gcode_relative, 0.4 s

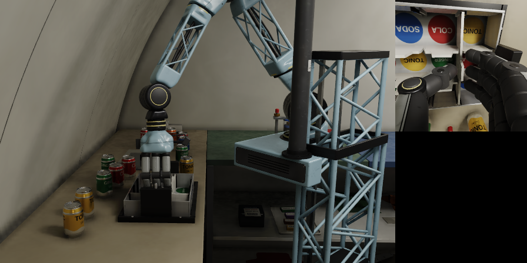R 220 511 925, -16 7 -99, -72 68 16, 13, tips 0 -19 176, 30 15 177, 0 17 178, -30 17 177. Base. Camera -754 1198 1362, 74 -64 -22, -65 -76 0

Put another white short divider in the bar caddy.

G91 G1 X16.9 Y-13.0 Z38.8 A0.0 B0.2 C-3.7 S16.0
M100 (thumb) 0.0 -1.2 -0.2
M100 (index) 0.0 2.7 1.1
M100 (ring) 0.0 -3.9 -0.2
